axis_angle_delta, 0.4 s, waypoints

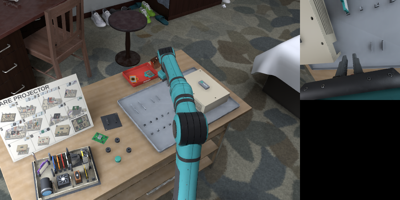R 525 -620 102, -8 -20 -98, 35 91 -22, 16. Camera -11 498 1216, 35 -60 -72, -83 -55 6

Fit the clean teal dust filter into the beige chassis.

position: -12.6 5.2 -0.3; rotation: 0.93 -0.38 0.01 11.0
